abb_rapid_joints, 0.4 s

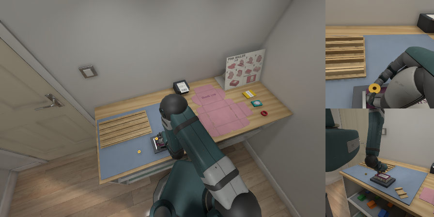R joints -57 71 128 -69 52, 263 376 70, -19 57 -80, 95 30 -1, 5, tips 17 34 124, 16 63 124, 7 45 63. Torso joints 837. Base. Head 26 57. Camera 2 204 955, 48 24 -84, 44 -90 0
MoveAbsJ [-56.8,71.0,128.2,-69.2,52.1], vmax, fine, tool0;
g_MoveTo 4.5;
Set_thumb [16.6,34.3,123.7];
Set_index [15.8,63.0,124.4];
Set_middle [6.7,44.6,63.0];
Set_torso [836.8];
Set_base [0.0,0.0,0.0];
Set_head [26.1,57.3];

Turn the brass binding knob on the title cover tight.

MoveAbsJ [-58.2,62.6,127.0,-49.4,22.9], vmax, fine, tool0;
g_MoveTo 7.7;
Set_thumb [16.6,32.3,123.7];
Set_index [15.9,65.0,124.4];
Set_middle [6.7,44.7,63.0];
Set_head [26.0,57.3];
